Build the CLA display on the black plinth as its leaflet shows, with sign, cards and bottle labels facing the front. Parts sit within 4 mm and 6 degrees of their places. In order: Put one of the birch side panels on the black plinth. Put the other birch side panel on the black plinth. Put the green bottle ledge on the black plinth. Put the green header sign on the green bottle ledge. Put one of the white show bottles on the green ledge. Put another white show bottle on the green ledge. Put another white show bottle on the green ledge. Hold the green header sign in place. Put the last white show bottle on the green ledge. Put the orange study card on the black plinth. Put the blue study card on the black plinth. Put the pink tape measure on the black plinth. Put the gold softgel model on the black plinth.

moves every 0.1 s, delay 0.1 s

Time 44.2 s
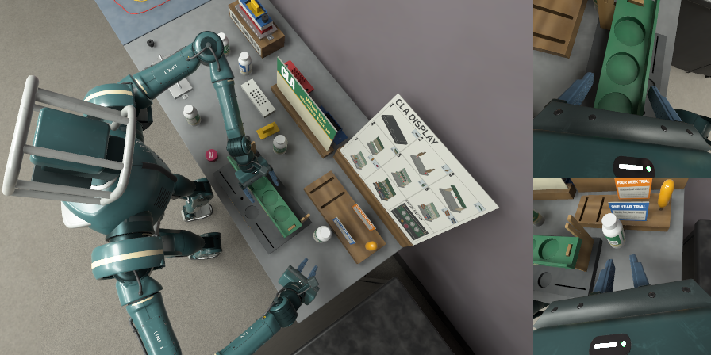C573 R531762254545569557579499439028e446704183 L494771316536578450418501443096e454691407

L492483511
L488473517e483475517
L486469521500501500460e478468518
L491471525500504500460e475463516
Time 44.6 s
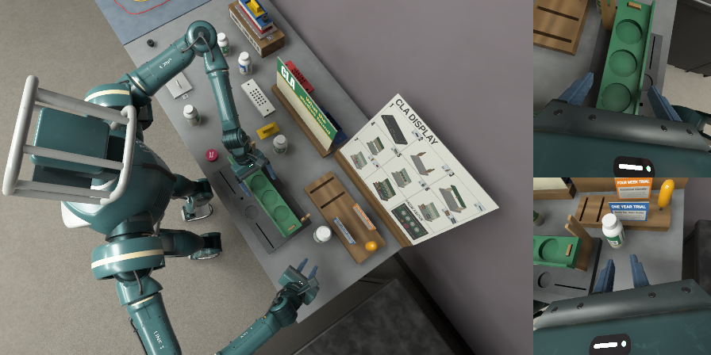C573 R531762254545568557579499439028e446704183 L490763321536578449418501443096e450686411

L499476528500508500460e475467514
L506480530500510500460e474487521
L510483531499511500460e475515528
L510485532499512500467e476532530
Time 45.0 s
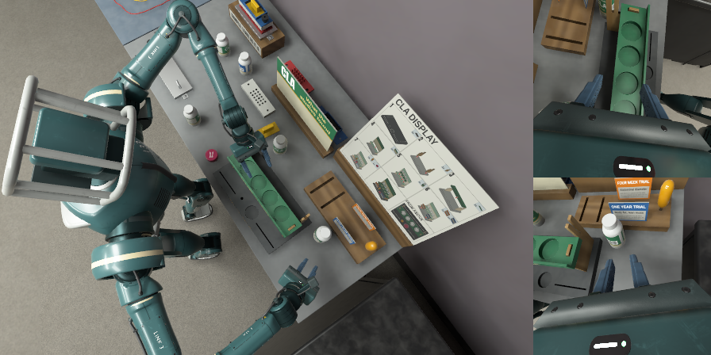C573 R531762254545568558579499439028e446704183 L491753333531578446412502452062e439675418

L512485535499514500500
L514482540499516500500
L517480545498516499500
L518480548498514499500
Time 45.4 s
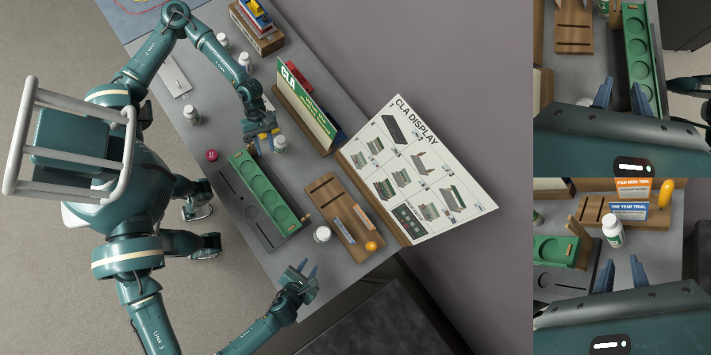C573 R531762254545569557579499439028e446704183 L496746349520578440405501470033e430686429

L519483548499510499500
L521484549499506499500
L522486550499501500500
L522487550499496500500e501497499
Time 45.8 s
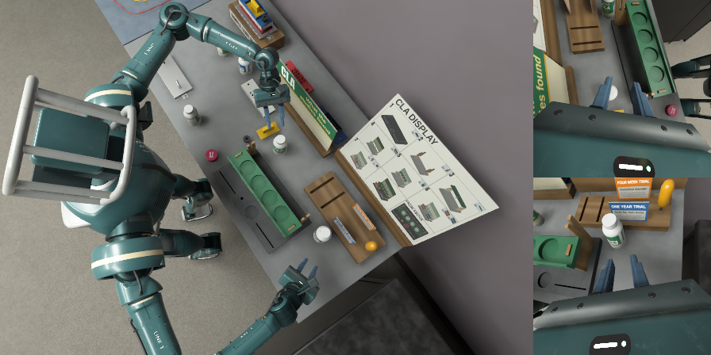C573 R531762254545569557579499439028e446704183 L505739369513576436402501481033e428691431

L523488550499491500500
L525489551499487499500
L525491552499484499500
L525492551499483500500
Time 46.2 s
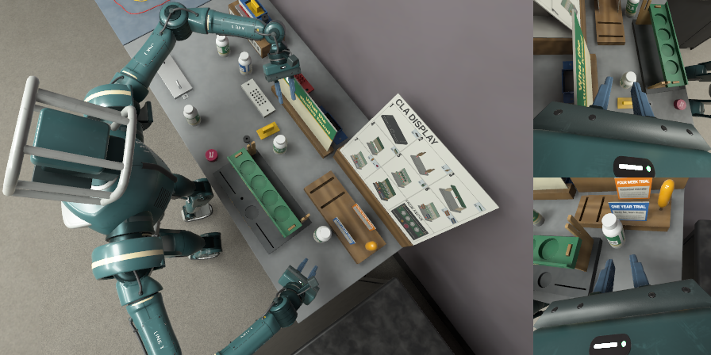C573 R531762254545569557579499439028e446705183 L515734390522575437405501468033e428690431

L524495546499484500500
L522501533500487500500
L518506519500490500500
L512507505
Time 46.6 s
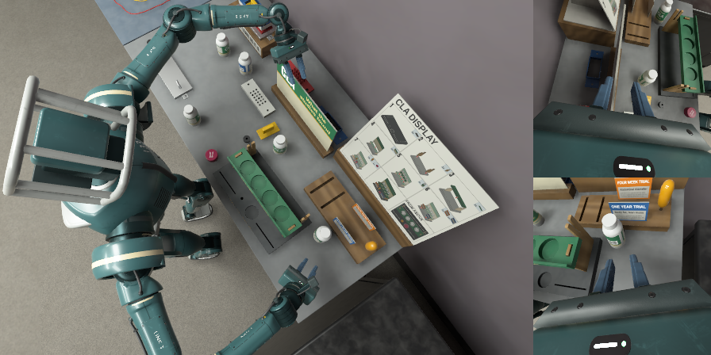C573 R531762254545569557579499439028e446705183 L525733407534574442414500449033e431691430

L505506499
hold
L500501499
hold
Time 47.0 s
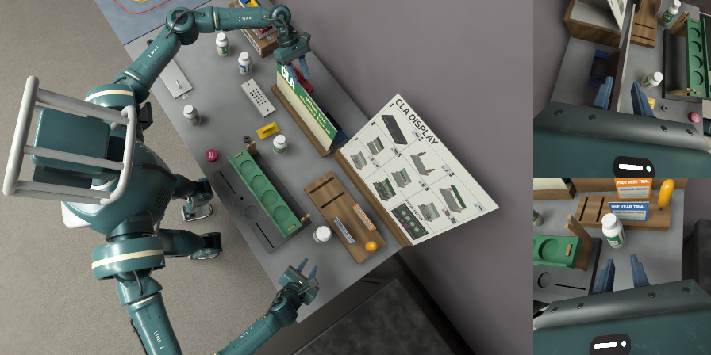C573 R531762254545569557579499439028e446705183 L527735407536574443415500447033e433692428

hold
L503508495501499499500
L505516490502499499500
L508523485502499499500
L511524483502499499500
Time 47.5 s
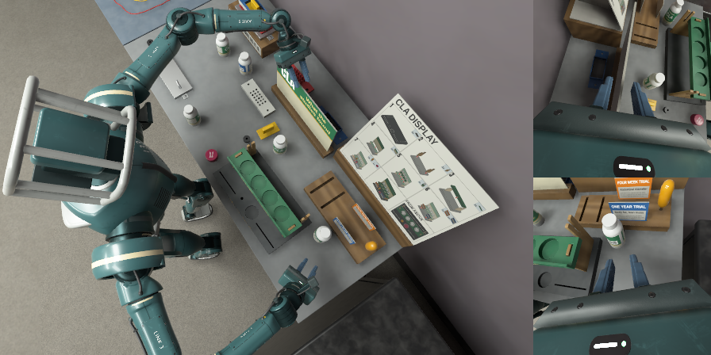C573 R531762254545569557579499439028e446705183 L528738405537575445416502446033e433693429

L511522484e511504493
L509517488
L505508494
L501503497
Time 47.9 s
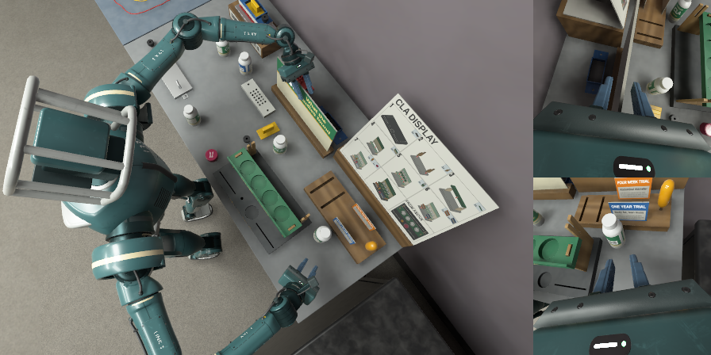C573 R531762254545569557579499439028e446705183 L532747399538575446416503446033e436696426

hold
L500500500500500500466
hold
hold
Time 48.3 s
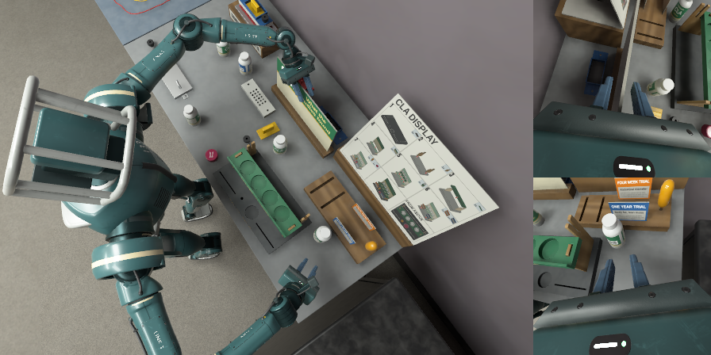C573 R531762254545569557579499439028e446705183 L532748398538575446416504446029e437696426

hold
hold
hold
hold
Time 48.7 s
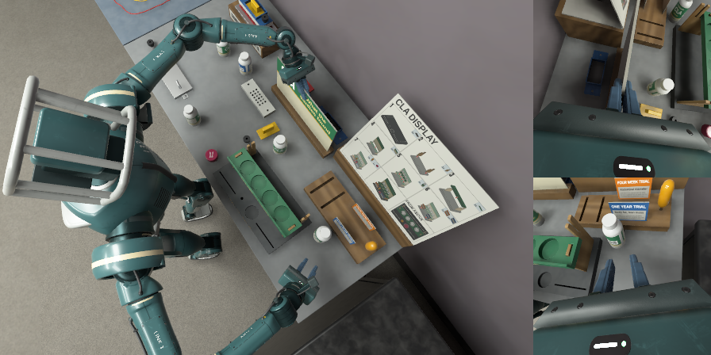C573 R531762254545569557579499439028e446705183 L532748398538575446416503446005e437696426

hold
L500490500
L500480499
L498472495
L495471488
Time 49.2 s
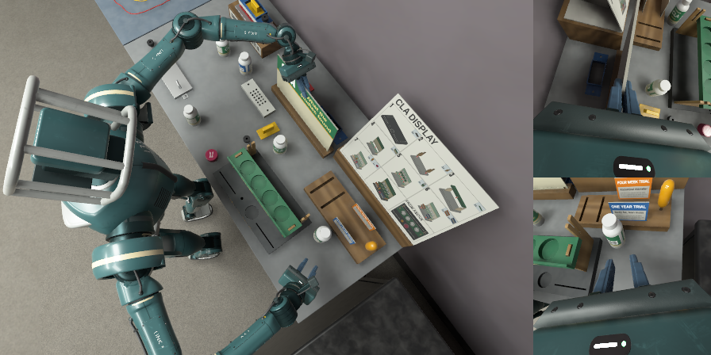C573 R531762254545569557579499439028e446705183 L532743398538575446416503446004e436694426

L491470476
L487470465
L485470457500499501500
L484470455
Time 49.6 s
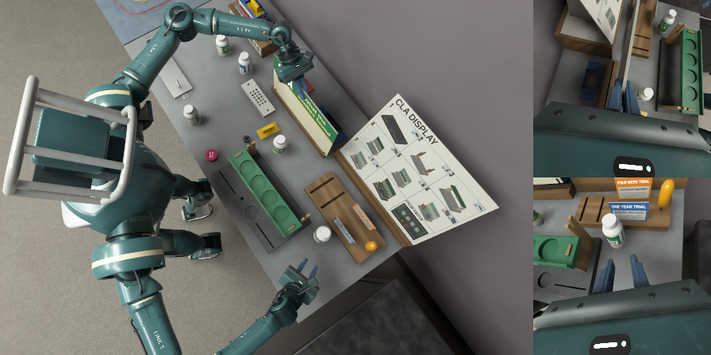C573 R531762254545569557579499439028e446705183 L528730387539575446416504445004e433688428

L483472453
L482474452499500501500e497478496
L483477450
L483480450
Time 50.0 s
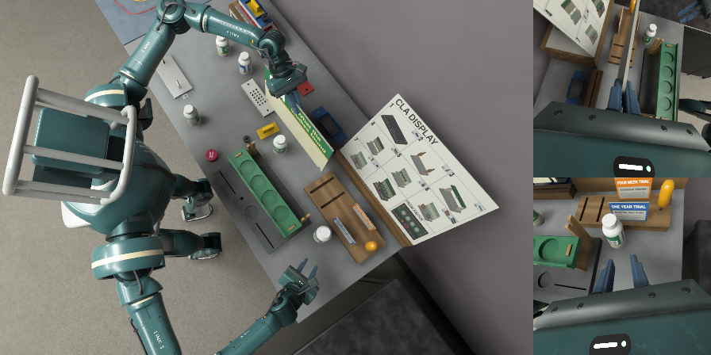C573 R531762254545569557579499439028e446705183 L521719367538575446417502444004e431679427

L482484449500499500500
L481486448
L481490447e508477482
L482493447499500501500e509476479
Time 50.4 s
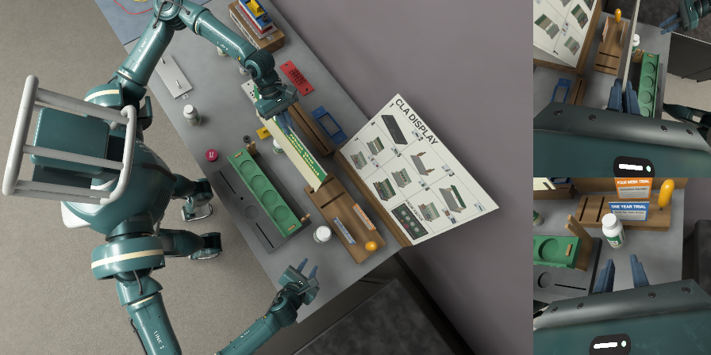C573 R531762254545569557579499439028e446704183 L513712346539575447418503443004e432671423

L484495452499499501500e510478478
L486497459
L490501473
L495504486
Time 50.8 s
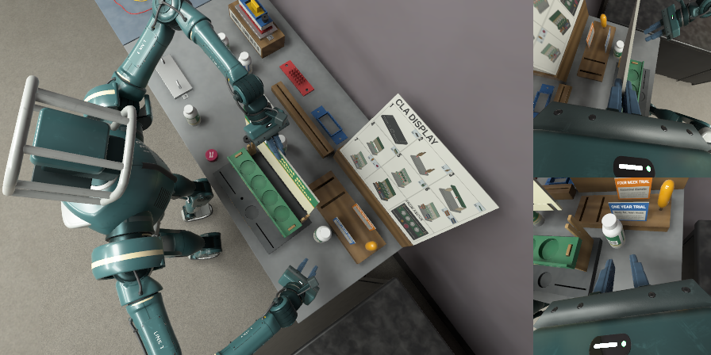C573 R531762254545568557579499439028e446704183 L506710327539575446418501442004e436662414

L498503496
hold
hold
hold
L503506500
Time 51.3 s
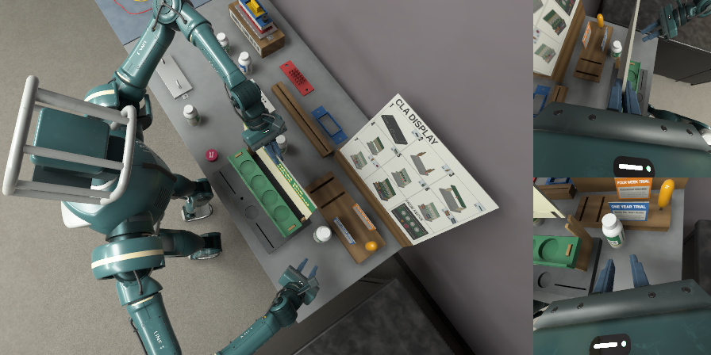C573 R531762254545569557579499439028e446704183 L506712325539575446418501443004e436660412

L504513500
L503516500
L501515500
L500515500
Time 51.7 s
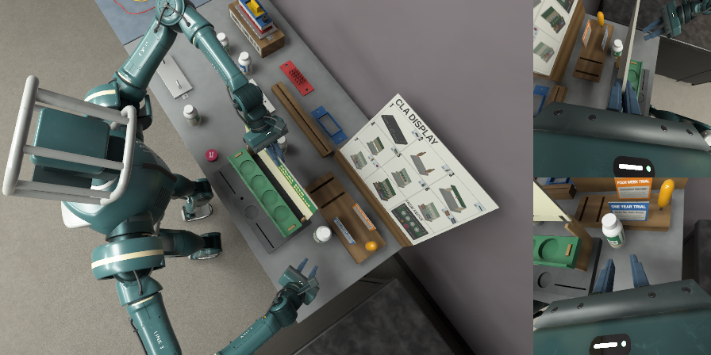C573 R531762254545569557579499439028e446704183 L507716325539575446418501443004e438662412

L500515500
L500515500
L500514500
L500514500
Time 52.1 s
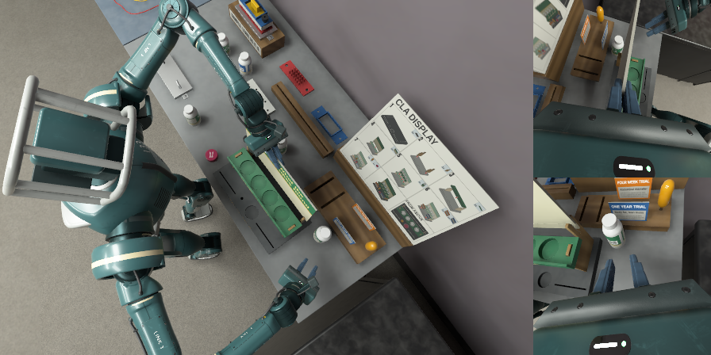C573 R531762254545569557579499439028e446704183 L507722325539575446418501443004e439664412

L500514501
L500514501
L500513501
L500508500
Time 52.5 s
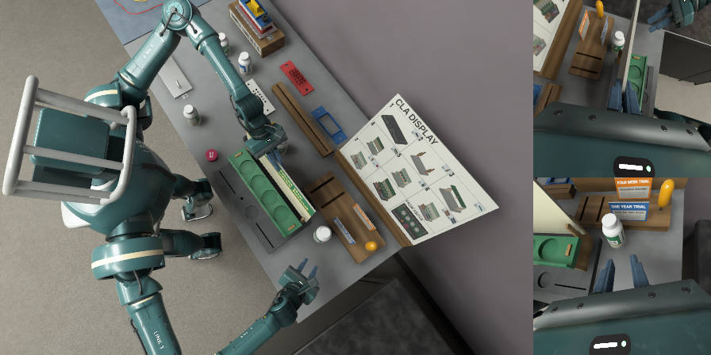C573 R531762254545569557579499439028e446704183 L507728325539575446418501443004e441666412

hold
hold
L501501500500500500510
L501500500500500500506
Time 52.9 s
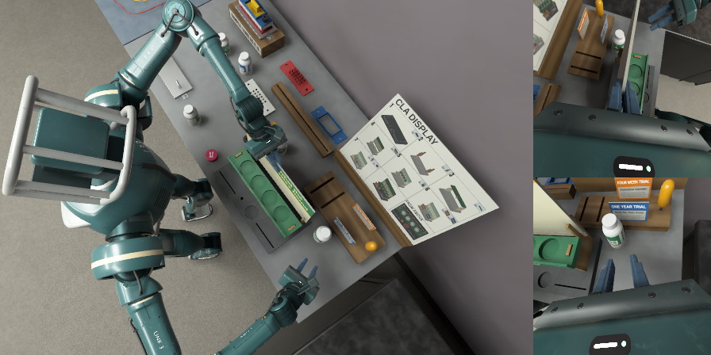C573 R531762254545569557579499439028e446704183 L506730325539574446418501443004e441666412

hold
L501499500500500500519
hold
L500500500
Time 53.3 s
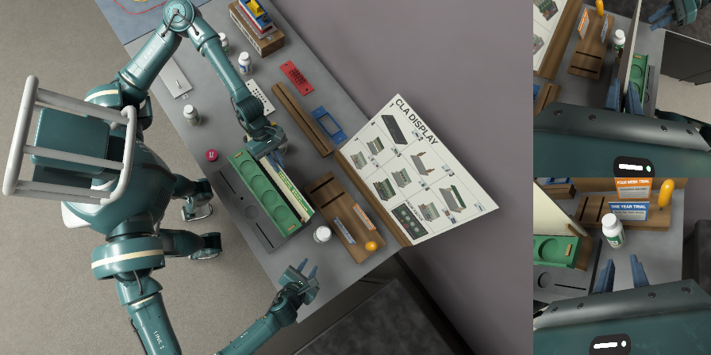C573 R531762254545569557579499439028e446704183 L507730325539574446418501443010e441666412

hold
hold
hold
hold
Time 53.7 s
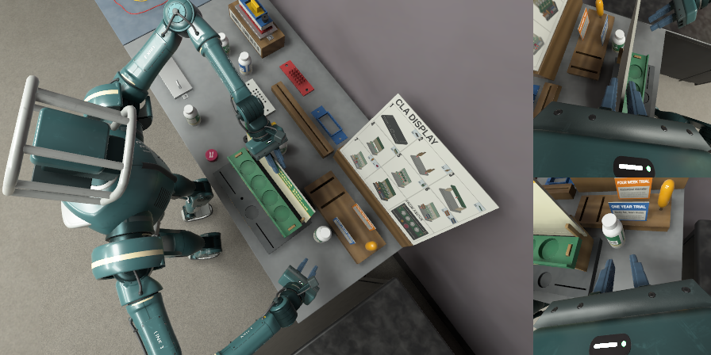C573 R531762254545569557579499439028e446704183 L507730325539574446418501443022e441666412

hold
hold
hold
L496493505
L492484511500500500532
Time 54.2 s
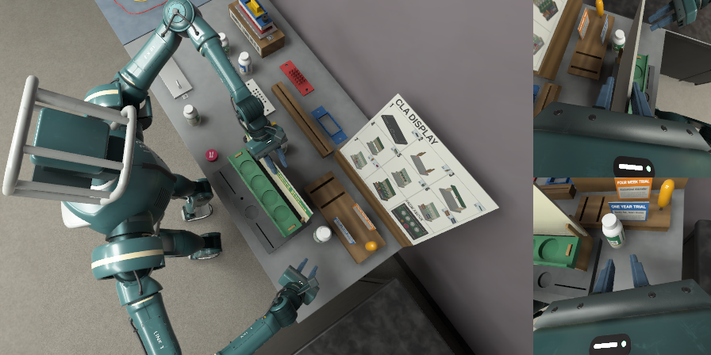C573 R531762254545569557579499439028e446704183 L507730325539574446418501443029e441666412

L487475518501499500500
L486471522501497501500e474488515
L492474522502491502500
L500481520503485503500
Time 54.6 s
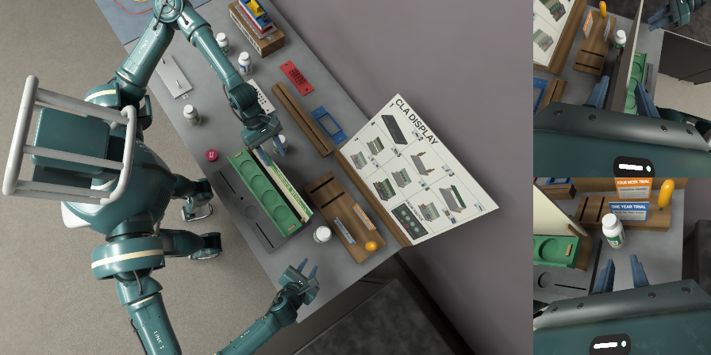C573 R531762254545568557579499439028e446704183 L503721332540575447419501441051e433664418

L505488519504482504500
L506493519504482505500
L507497520504481505500
L507499520504481505500
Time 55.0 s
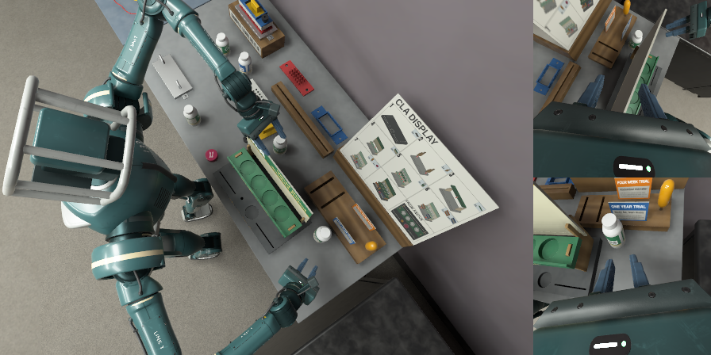C573 R531762254545569557579499439028e446705183 L504714340547579461435501424061e428655416

L507499521503481504500
L507500521503482505500
L506501522502482505500
L506501521502482505500
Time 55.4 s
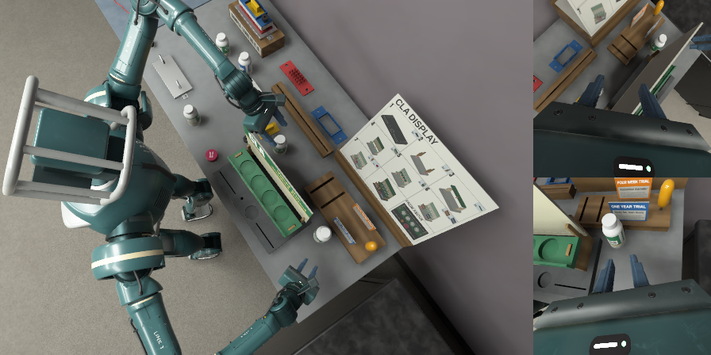C573 R531762254545569557579499439028e446705183 L507714349550584478457501409061e426649411

L505502520502481505500e504498494
L504504518501481506500e507501495
L504507516501482506500e509503496
L503509514501482506500e511504496
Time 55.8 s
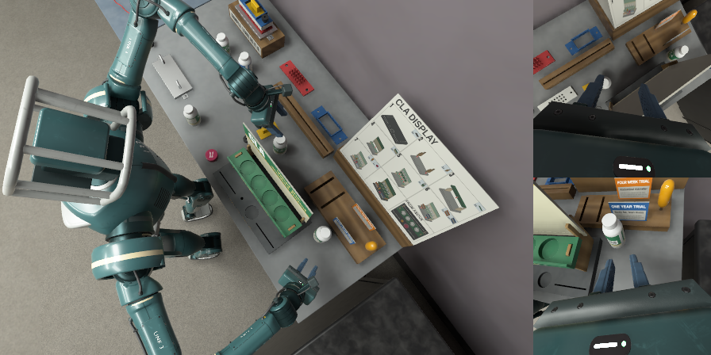C573 R531762254545569557579499439028e446705183 L509715357547588493483501401061e427648409

L502512511500482506500e512504494
L502514509499481505500e512506494
L500517507499481506500e514509495
L500519505499482506500e514508494
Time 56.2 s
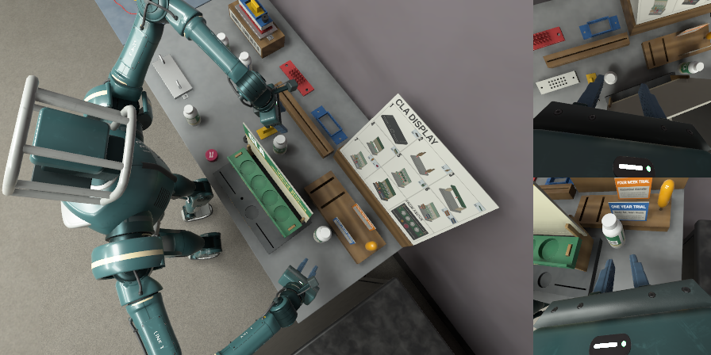C573 R531762254545569557579499439028e446704183 L510720362540592504510500400061e432650407

L499520504499482505500
L499520504499482505500
L499520503498482505500e514510495
L499520503497482505500e514515499
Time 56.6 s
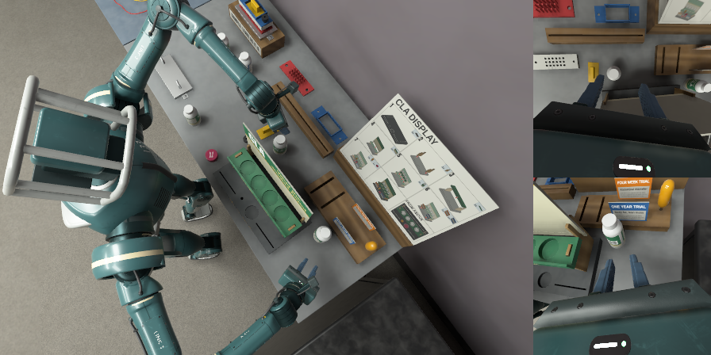C573 R531762254545569557579499439028e446705183 L510728364531594512535501406061e438653403

L499520503497482505500e513514499
L499519502497482505500
L499520502496481505500
L499520502496481504500e510515500
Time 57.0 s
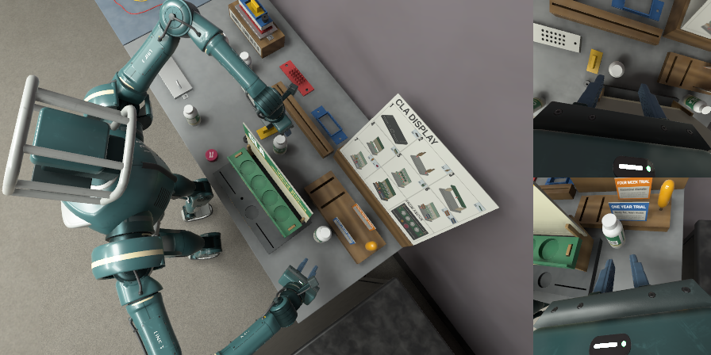C573 R531762254545569557579499439028e446704183 L509736365520597515559500419061e443658402

L499520502496482504500e510519504
L499520502496482504500
L500520502495482503500
L500521501495483503500
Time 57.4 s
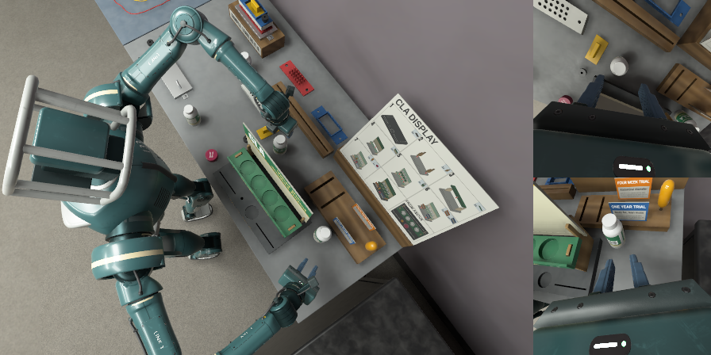C573 R531762254545569557579499439028e446704183 L509744366510599513578500437061e447665403

L500523502496486502500
L500523502497490501500
L500518502
L501511501500498500500e502510503
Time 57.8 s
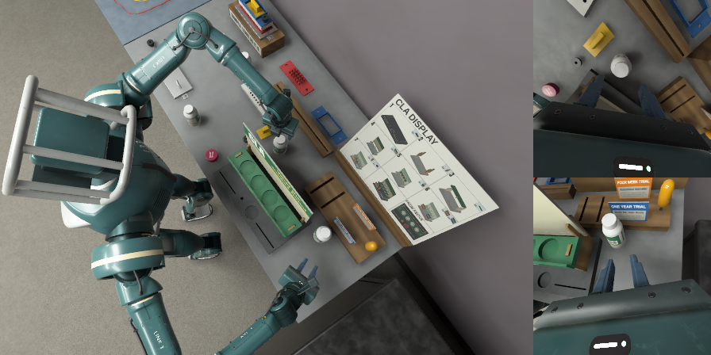C573 R531762254545569557579499439028e446704183 L509754367505599509589500455061e450670403

L501505500
L500502500
hold
hold
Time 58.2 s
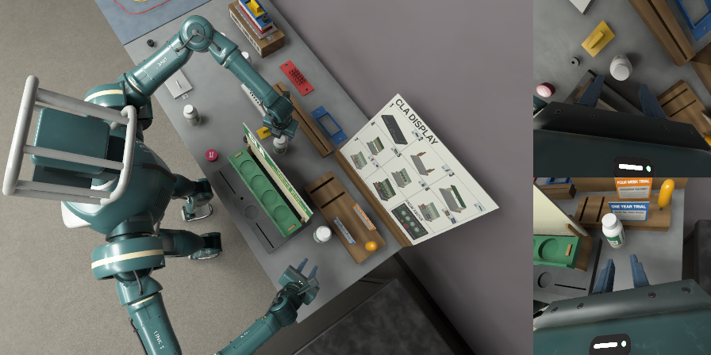C573 R531762254545569557579499439028e446705183 L509757367505599509590500456061e451673403

L500509501
L500519503500501500500
L501528504500501501500
L501531503e506525504
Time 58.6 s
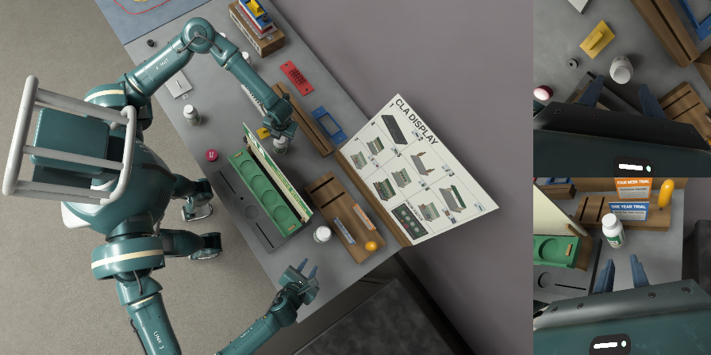C573 R531762254545569557579499439028e446704183 L509762368505599509590500456061e451674404

L501529502e505525504
L501523502
L501512501
hold
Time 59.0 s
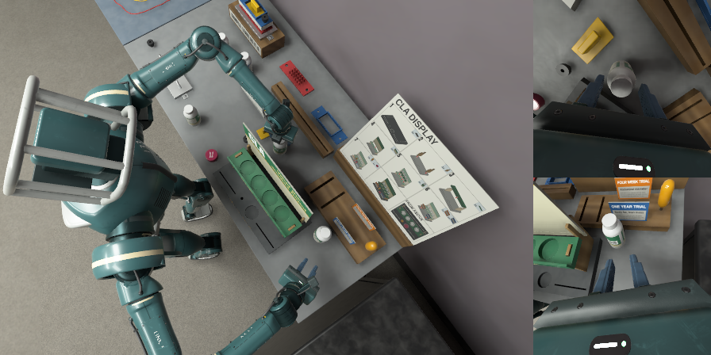C573 R531762254545569557579499439028e446705183 L509773369504600509590501455061e453683404

hold
L500500500500500500460
L500500500500500500460
L500500500500500500460
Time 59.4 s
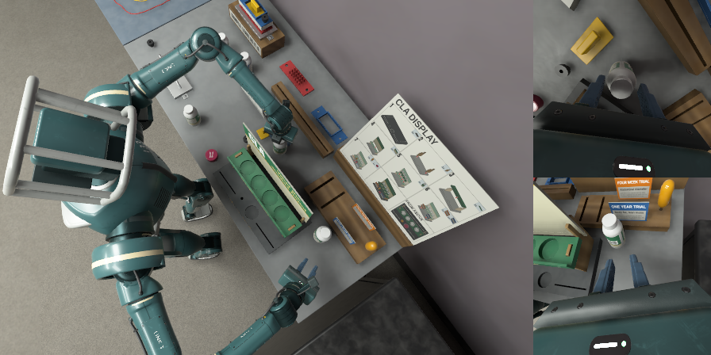C573 R531762254545569557579499439028e446705183 L509773369504600509590500455054e454684404

L500500500500500500460
L500500500500500500460
hold
hold
